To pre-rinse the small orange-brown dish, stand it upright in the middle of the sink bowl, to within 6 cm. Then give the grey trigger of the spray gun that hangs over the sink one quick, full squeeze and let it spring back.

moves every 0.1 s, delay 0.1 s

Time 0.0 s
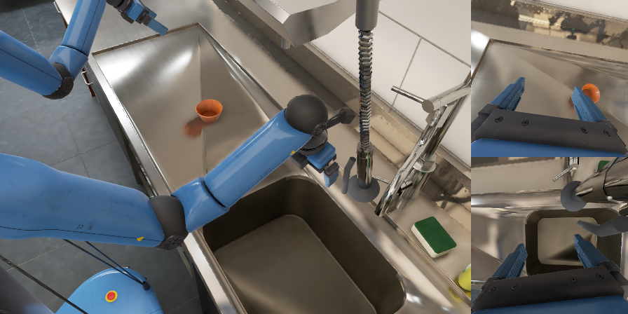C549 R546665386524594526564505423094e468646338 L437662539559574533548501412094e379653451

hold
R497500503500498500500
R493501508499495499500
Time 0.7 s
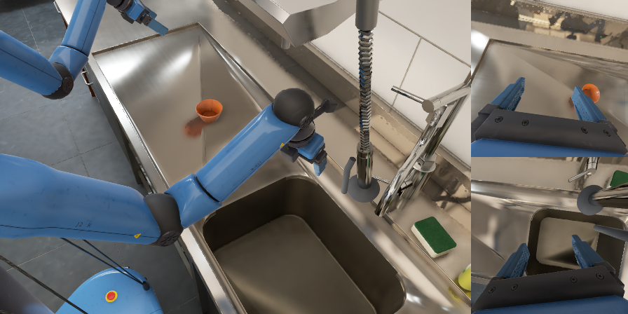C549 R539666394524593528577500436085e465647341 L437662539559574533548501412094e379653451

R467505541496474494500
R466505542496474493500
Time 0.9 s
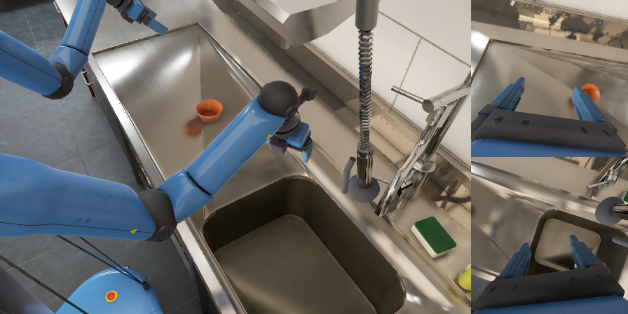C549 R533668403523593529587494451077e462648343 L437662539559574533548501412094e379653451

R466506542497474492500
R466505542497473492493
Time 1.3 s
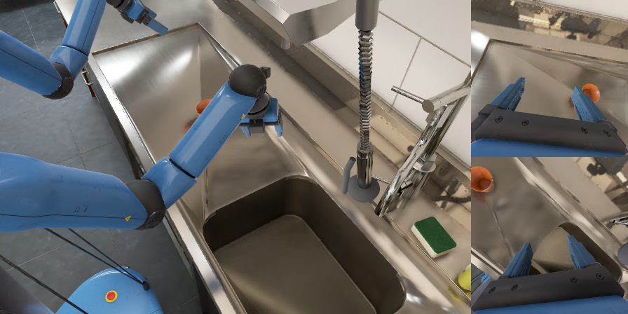C549 R518670422521592533598481491070e455649350 L437662539559574533548501412094e379653451

R466505542498474491500
R466505542497474491500
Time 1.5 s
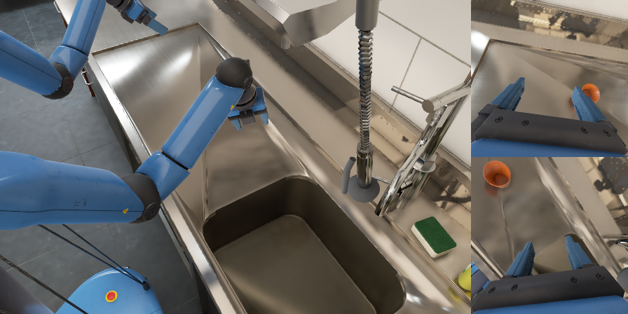C549 R510671432520591535596475511062e452649353 L437662539559574533548501412094e379653451

R466504542498474491500
R466504542498474491493
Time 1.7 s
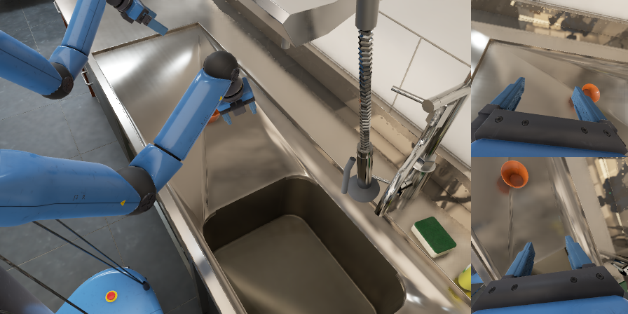C549 R503673441519591537590469530062e449648357 L437662539559574533548501412094e379653451

R466505542498474491500
R466505543498474490500
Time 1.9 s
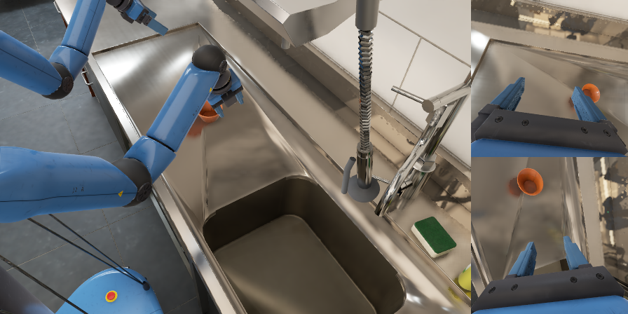C549 R495674451518590539580463548055e446646361 L437662539559574533548501412094e379653451

R466505542499475490500
R467504541499475490492
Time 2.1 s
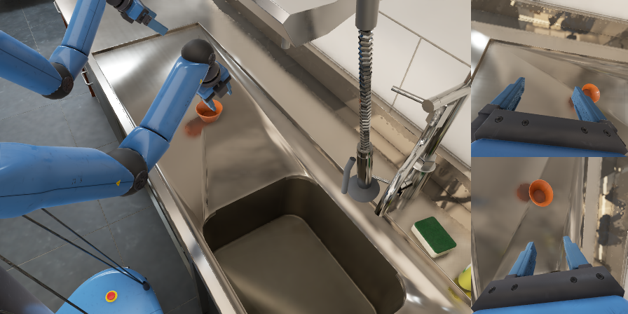C549 R488675460517590541565459564055e444644366 L437662539558574533548501412094e379653451

R470504537499477490500
R474503532499481492500
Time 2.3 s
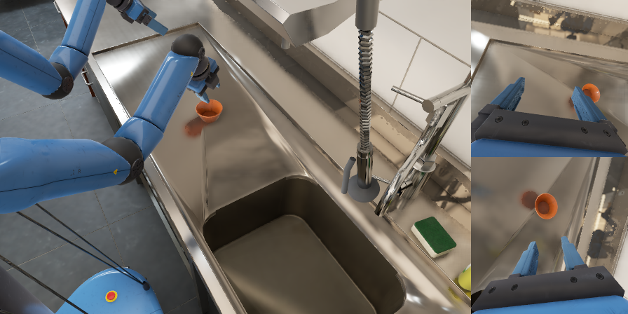C549 R480676469516589543549455575047e442641371 L437662539559574533548501412094e379653451

R481502524499486494500
R487501516500490496500
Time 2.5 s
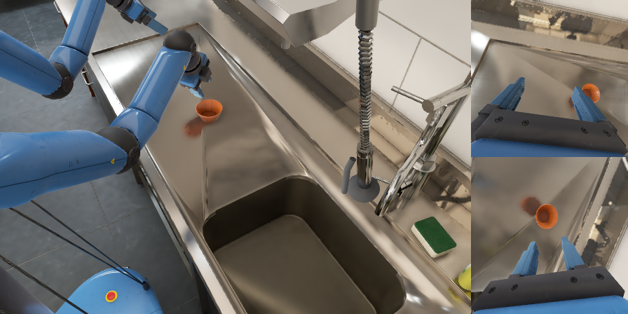C549 R475677476516589544536454581047e440638375 L437662539559574533548501412094e379653451

R493501508500494498500
hold
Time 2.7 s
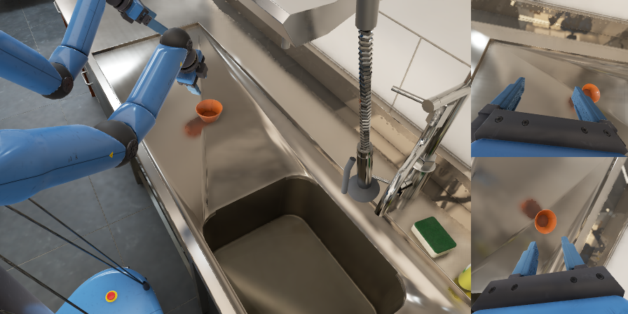C549 R473677479515588545529453583047e439636377 L437662539559574533548501412094e379653451

hold
R500499500
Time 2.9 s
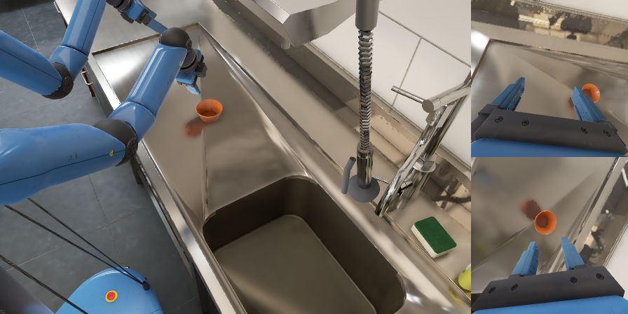C549 R473677479515588545528453584047e438635378 L437662539559574533548501412094e379653451

hold
hold
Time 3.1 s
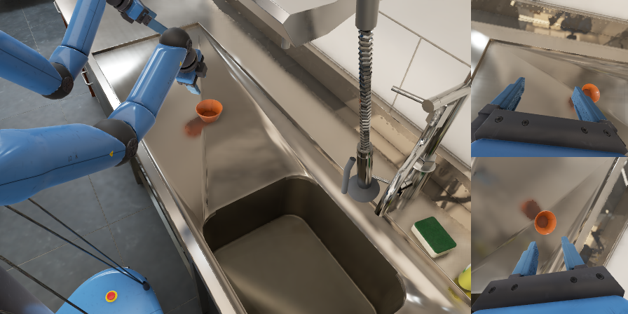C549 R473677479515588545528453584047e438635378 L437662539559574533548501412094e379653451

R500502499 L500502500
R500508499e499509499 L500507500e500508500
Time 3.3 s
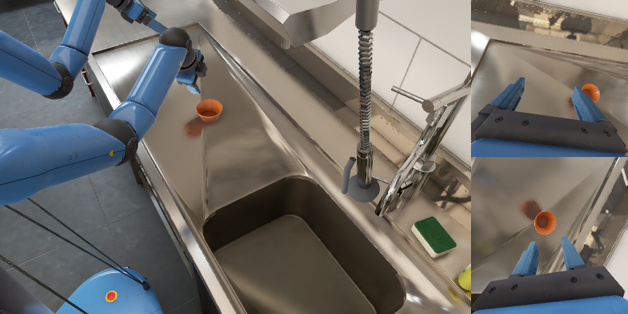C549 R473677479515588545528453584047e438635378 L437662539559574533548501412094e379653451

R500515499e500517499 L500515499e500516500
R500521500e499521499 L500521499e500521499
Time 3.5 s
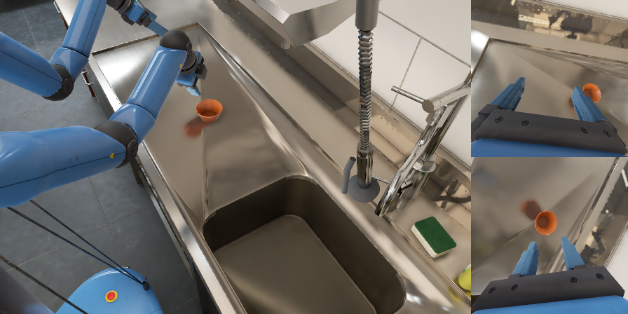C549 R472680479515588545528453584047e438636378 L437665539559574533548501412094e379654451

R500525501e499522499 L500525500e499522498
R500525500e499522499 L500525500e500522499
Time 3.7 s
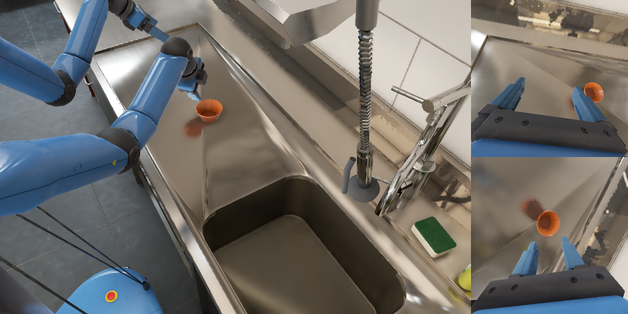C549 R473685479515588545528453584047e438641378 L437670539559574533548501412094e379659451

R500522500e500522499 L500523500e500521499
R500519500e500521499 L500520500e500520500
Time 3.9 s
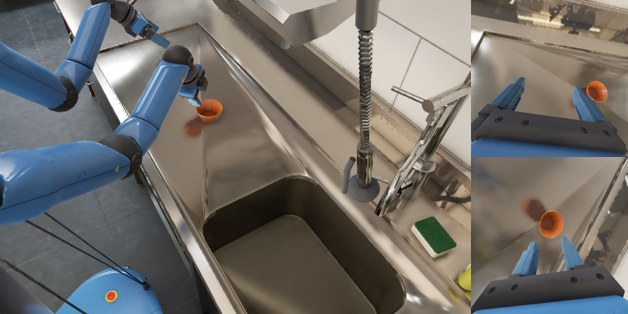C549 R473691479515588545528453584047e438646378 L437676539559574533548501412094e378664450

R500520499e500521499 L499519499e500520500
R500520499e500521499 L499519499e500520500
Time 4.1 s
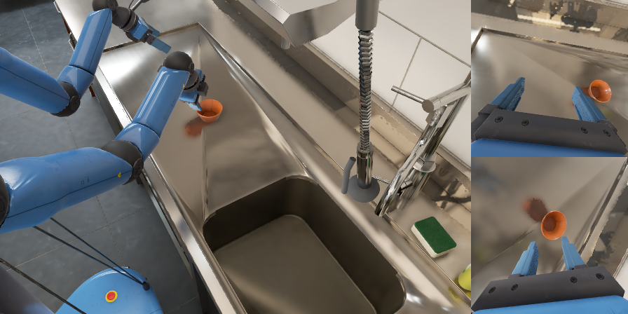C549 R473695479515588545528453584047e438650378 L437680539559574533548501412094e378669451

R500519500e500521500 L500520500e500520500
R500519500e500521500 L500520500e500520501
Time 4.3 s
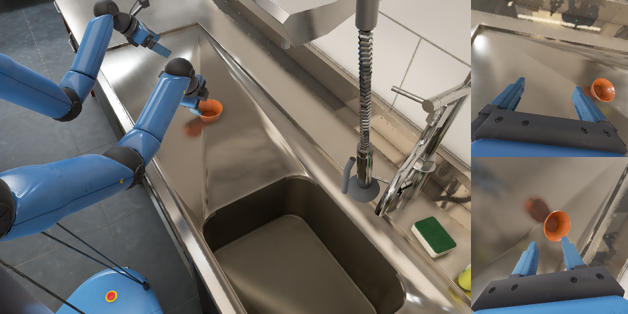C549 R473700479515588545528453584047e438655377 L437685539559574533548501412094e378673450

R500516500e500521500 L500516500e501520501
R500510500e500516500 L500509500e501515502
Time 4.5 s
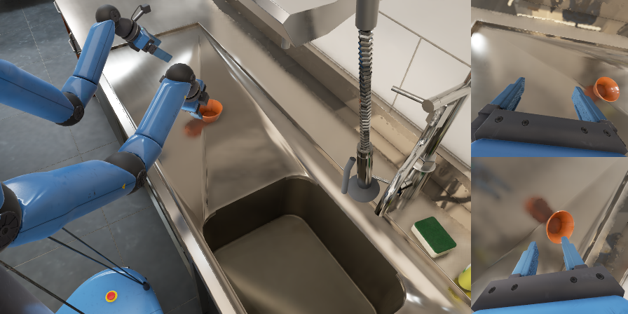C549 R473704479515588545528453584047e438660378 L437689539559574533548501412094e378678451

hold
hold
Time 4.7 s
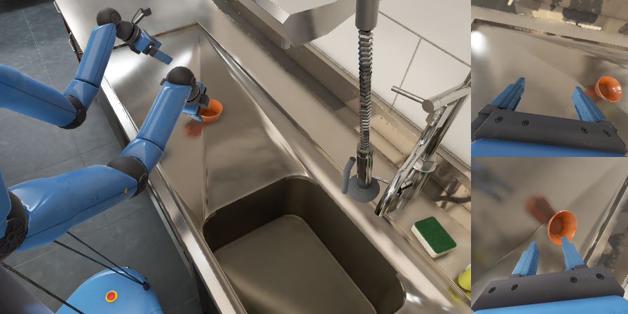C549 R473706479515588545528453584047e438664378 L437691539559574533548501412094e379681451

hold
hold
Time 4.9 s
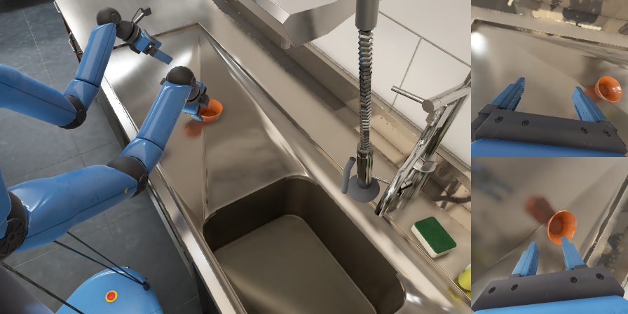C549 R473706479515588545528453584047e438664378 L437690539559574533548501412094e379682451

hold
R500503501
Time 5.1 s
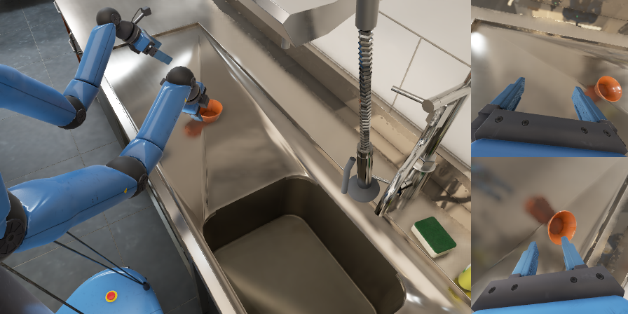C549 R473706479515588545528453584047e438663378 L437690539559574533548501412094e379681451

R500506503
R501510506
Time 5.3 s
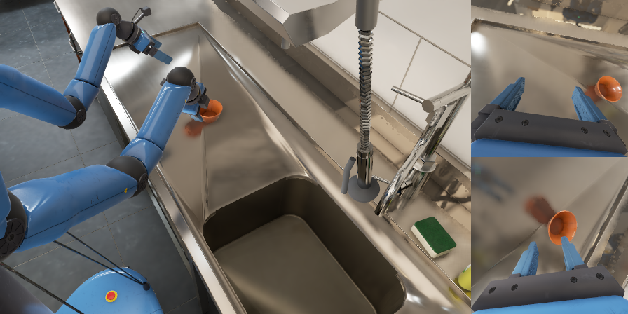C549 R473707480515588545528453584047e438663378 L437691539559574533548501412094e379681451

R501515508
R502518509
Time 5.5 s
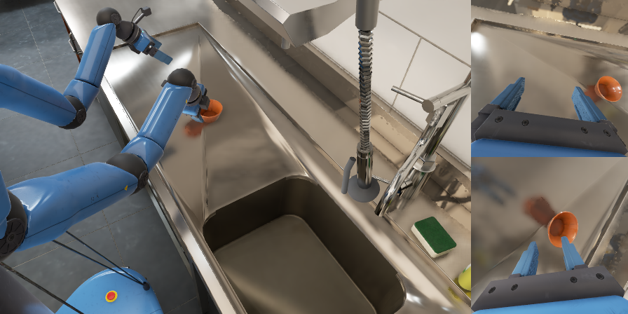C549 R473709481515588545528453584047e439662379 L437690539559574533548501412094e379681451

R502519510
R502518510501500499500
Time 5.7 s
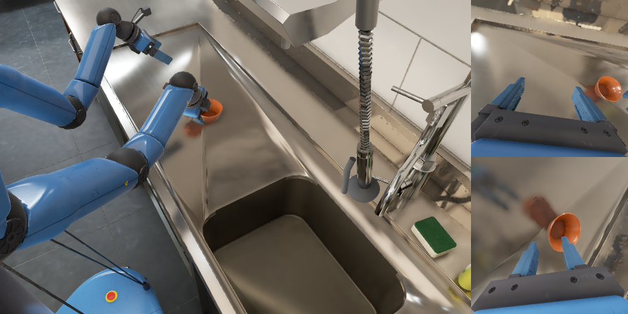C549 R473714483515588544528453584047e439660381 L437690539559574533548501412094e379681451

R502516509
R501512506
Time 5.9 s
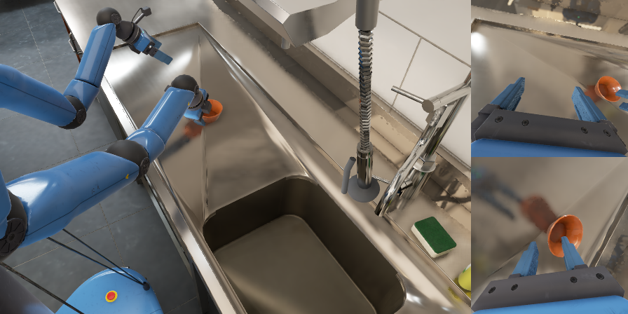C549 R474718486515588545528453584047e440656383 L437691539559574533548501412094e379681451

R501506503
R500503501
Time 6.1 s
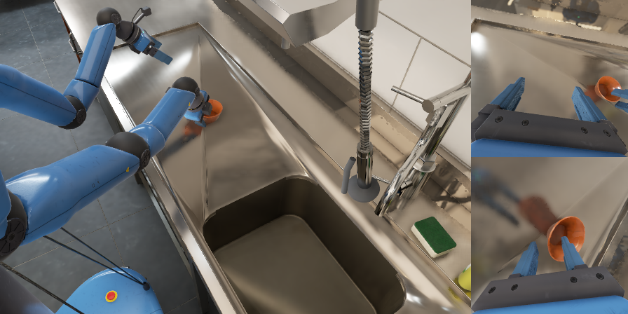C549 R474720487515588545528452583047e440652386 L437691539559574533548501412094e379681451

hold
hold
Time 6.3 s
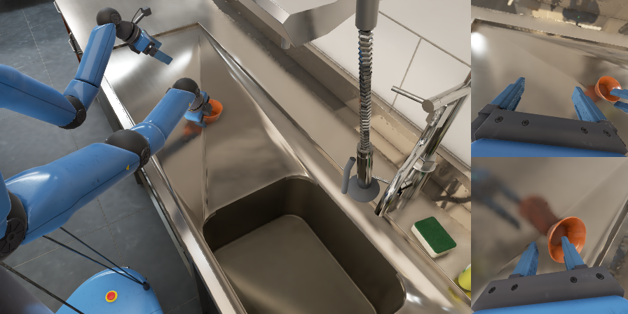C549 R474721487516588545528452583047e441651386 L437691539559574533548501412094e379681451

R500499499500499500460
R500500499500499500460
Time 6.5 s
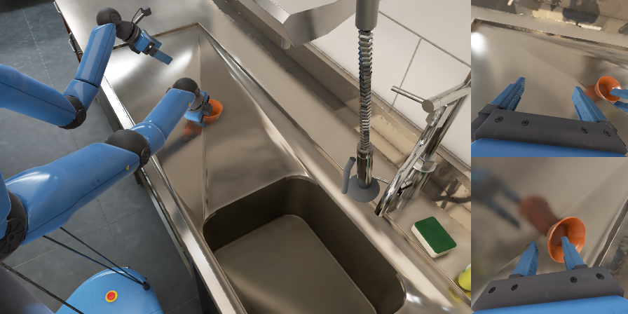C549 R474720487515588545528452583047e441651386 L437690539559574533548501412094e379681451

R500500500500500500460
hold
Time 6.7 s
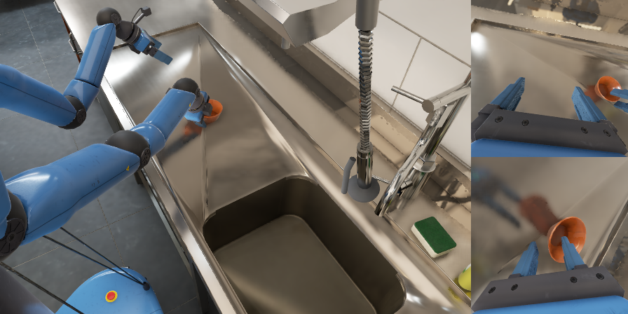C549 R474721487515588545527452584041e441652386 L437691539559574533548501412094e379681451

R500499500500500500466
hold
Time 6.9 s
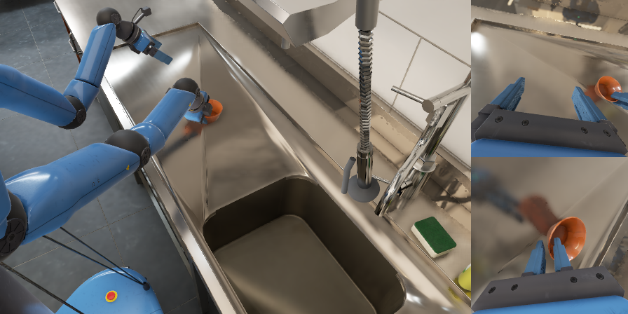C549 R474720487515588545527452584013e441651386 L437691539559574533548501412094e379681451

hold
hold
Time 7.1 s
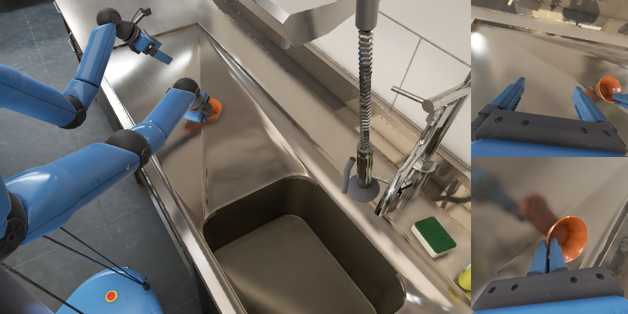C549 R474721487515588545527452584008e441651386 L437691539559574533548501412094e379681451

hold
hold
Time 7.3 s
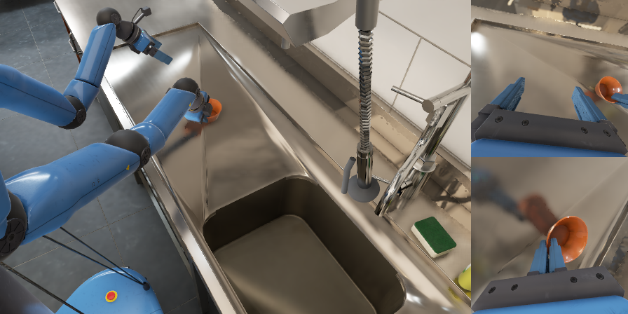C549 R474721487515588545527453584008e441651386 L437691539559574533548501412094e379681451

R500494500499500500500
R500488500498500501500
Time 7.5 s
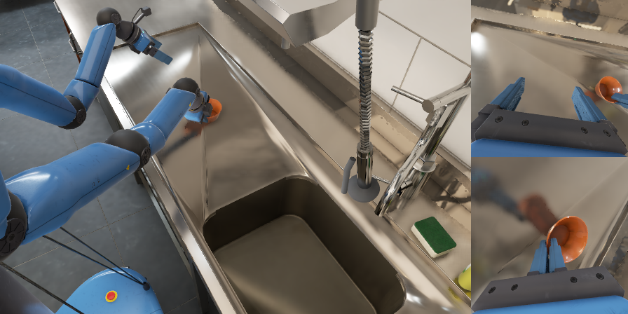C549 R474720487515588545527453584008e441651386 L437691539559574533548501412094e379681451

R500480500496500502500
R500476499495500502500
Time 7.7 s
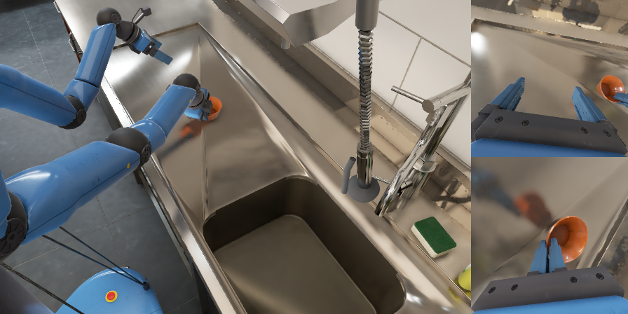C549 R474718487515589544528454584008e441650387 L437691539559574533548501412094e379681451

R499478499496500501500
R499485499497500501500
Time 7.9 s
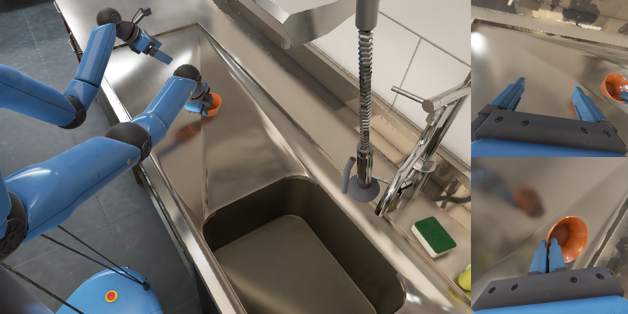C549 R474712487513591539528459587008e442647388 L437691539559574533548501412094e379681451

R500492500
hold
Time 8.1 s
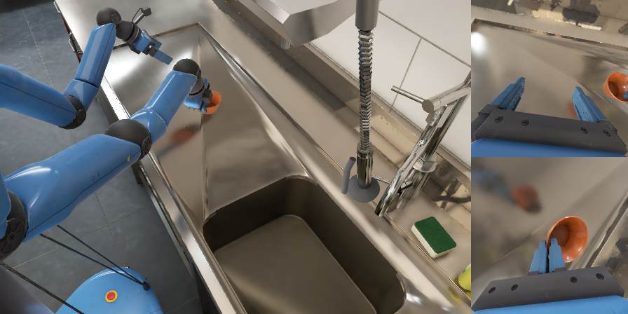C549 R474709487512592538529461587008e442646389 L437691539559574533548501412094e379682451

hold
R502500496500502500500
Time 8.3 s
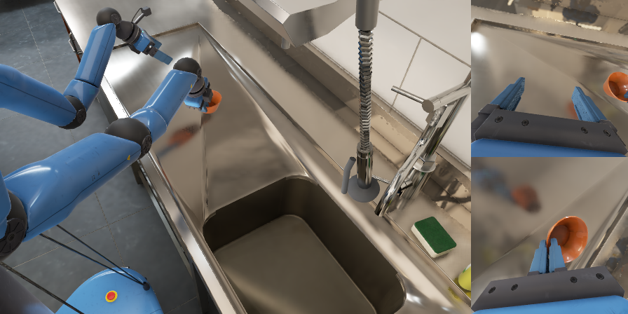C549 R474709487512592537529461587008e442645389 L437691539559574533548501412094e379682451

R504500491500503500500
R508499483500505501500
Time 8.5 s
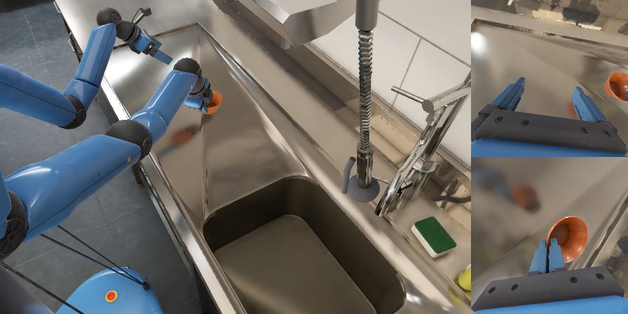C549 R475709486513592537530461587008e442646389 L437691539559574533548501412094e379681451

R512499474499508501500
R516500465498512501500
